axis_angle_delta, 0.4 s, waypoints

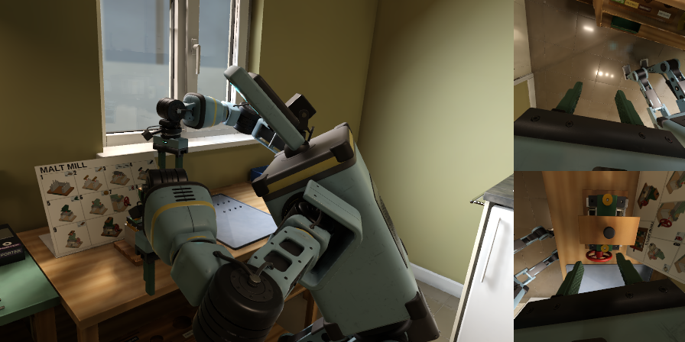R 554 -96 267, 1 0 -100, 95 -30 1, 60. L 339 364 185, 1 0 -100, -52 -85 0, 60. Base. Camera 32 978 627, 20 -94 -28, -97 -23 7

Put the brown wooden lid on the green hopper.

right position: -5.3 -3.8 1.1; rotation: -0.16 0.50 0.85 0.3; gripper: 6.0
left position: 0.1 0.0 0.0; rotation: 0.25 0.77 -0.59 0.3
base: 0.0 0.0 0.0
